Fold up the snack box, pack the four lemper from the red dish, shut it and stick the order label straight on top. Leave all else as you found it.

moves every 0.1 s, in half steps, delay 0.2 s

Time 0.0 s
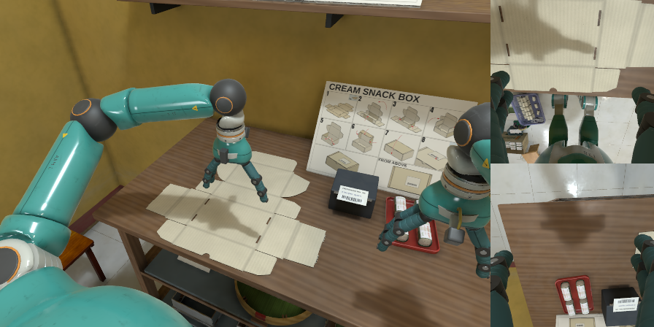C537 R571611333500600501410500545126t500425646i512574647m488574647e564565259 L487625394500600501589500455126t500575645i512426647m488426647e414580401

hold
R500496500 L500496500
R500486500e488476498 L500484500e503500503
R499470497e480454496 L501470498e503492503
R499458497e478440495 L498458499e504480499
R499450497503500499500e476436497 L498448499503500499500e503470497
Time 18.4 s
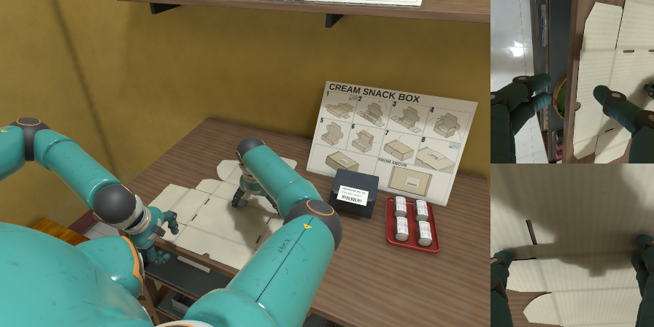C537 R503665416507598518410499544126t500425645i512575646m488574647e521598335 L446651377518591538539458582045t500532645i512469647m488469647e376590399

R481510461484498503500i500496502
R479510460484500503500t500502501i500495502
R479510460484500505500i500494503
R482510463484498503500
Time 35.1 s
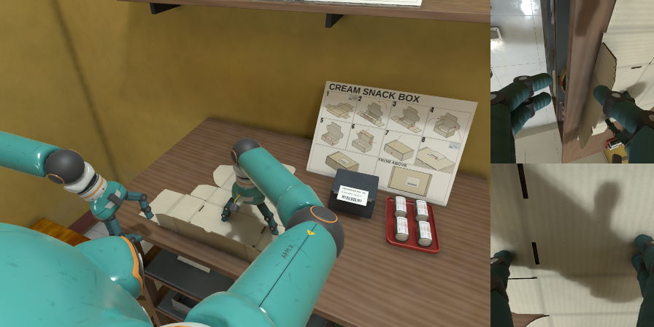C537 R496665403500600500410500544126t500425646i512574647m488574646e521600334 L428647388544589513541468585045t500532645i512470647m488469646e330576387

L499536510500502494500
L498554512501504490500
L501558517502504488500
L504546526501504490500
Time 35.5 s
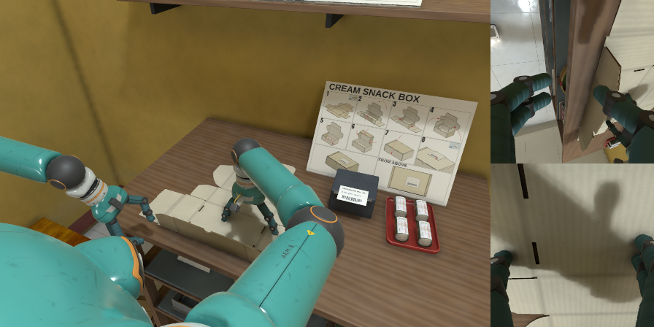C537 R496665403499600500410500544126t500425646i512574647m488574647e521600334 L428653389547587512541466585045t500532645i512470647m488469646e329579387

L512530535
L521514540
Rt500505502 L529502541496498505500
L536494539493496515500
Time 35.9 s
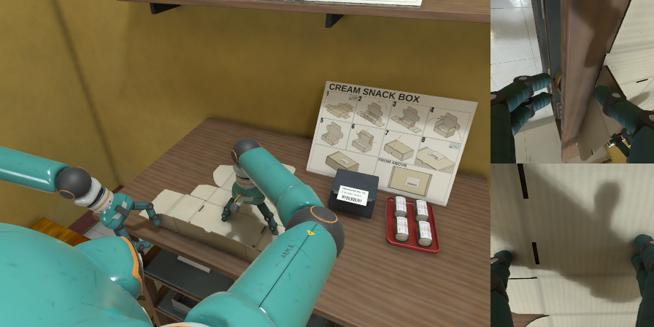C537 R496665403499600500410500544126t500425646i512574647m488574647e522600334 L429661395552584511541463584045t500532645i512470647m488469646e328584386

L547488531488496526500t500501500
L556484522484496537500
L560482508483496541500
L562482496483496541500
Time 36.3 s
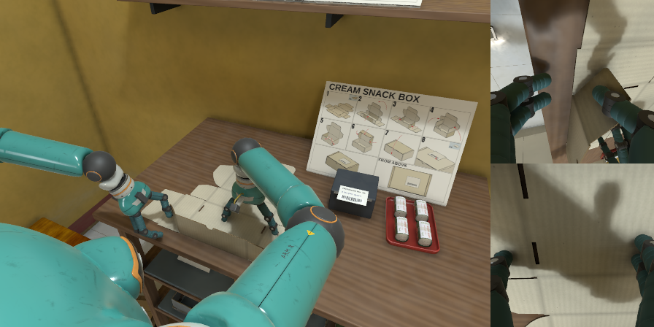C537 R496665403499600500410500544126t500425646i512574647m488574647e522600334 L437659402541591507542475587044t500531645i512470647m488469646e339584392

L559484485487496536500t500502500
L553490477492498527500
Rt500505501 L541496477495500515500
Ri500497501 L526500483498500508500t500501501
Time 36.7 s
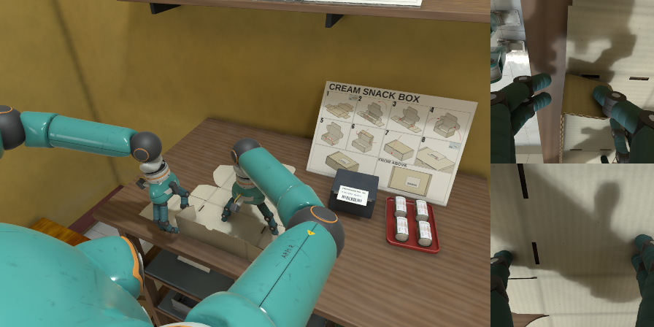C537 R496665403499600500410499544126t500425646i512574647m488574647e522600334 L449656400515599497544496590045t500532645i512470647m488469646e365582399

L514500490t500501501
L506502495
hold
Lt500499500
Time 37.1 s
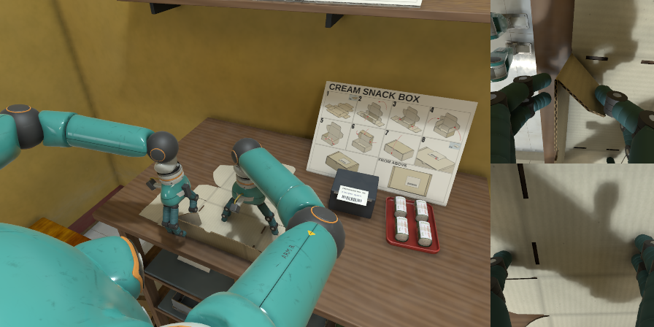C537 R496665403499600500410499544126t500425645i512574647m488574647e522600334 L454655397510599496544500590047t500534646i512470647m488469646e375582400

Rt500505502
Rt500505503 Li500509499m500508500
L502502501i500513499m500512500
L504502499m500512500
L506502495t500495499i500500499m500499500
L506500495t500487496i500502498m500502498
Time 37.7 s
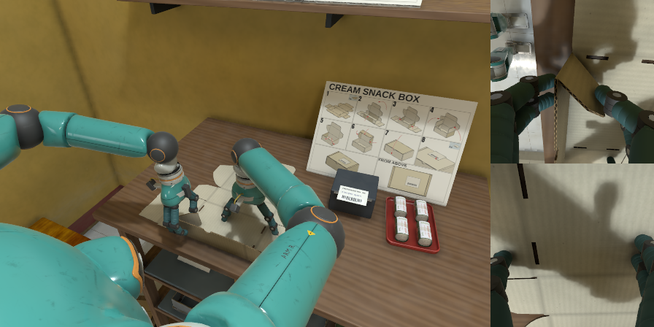C537 R496665403499600500410499544126t500425645i512574647m488574647e522600334 L454655396510599496544500590038t500533646i512478646m488477647e375582400

Rt500506502 L508500494t500478493i500509496m500508496
L508502494t500475491i500515495m500515494
Rm500494502 L508500494t500489497i500510497m500509497
L508500496t500494500i500511498m500510498
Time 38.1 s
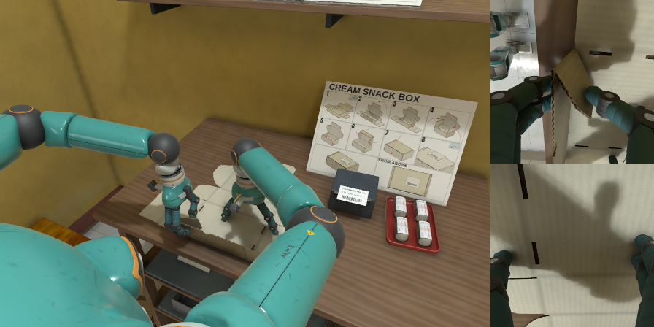C537 R496665403500600500410500544126t500425646i512574647m488574647e522600334 L455655395510599496544500590018t500518642i512483644m488482644e376582400

L509500497i500509498m500508499
L510500495498500499500t500495500i500509498m500508499
Lt500492498i500510497m500508498
L510502495t500492498i500508498
